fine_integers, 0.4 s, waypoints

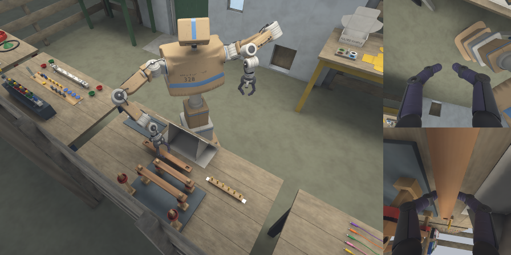R 417 -342 907, 43 21 -88, -62 77 -12, 33, tips 0 -25 145, 0 25 145. L 308 261 1204, 2 4 -100, -53 -85 -5, 20, tips 0 19 146, 0 -18 147. Base. Camera 1224 -342 2200, -60 14 -79, 28 96 -4
41722,-34239,90746,-9133,24811,717,3309,0,-2470,14461,0,2498,14499,30767,26123,120361,-29773,8479,-157,2045,0,1873,14576,0,-1832,14681,0,0,0

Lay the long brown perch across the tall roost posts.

46048,-31302,105830,-8833,25110,382,1859,0,737,12882,0,-2044,11978,30747,26161,120359,-29770,8479,-166,2093,0,1895,14583,0,-1864,14690,-20,-9,0
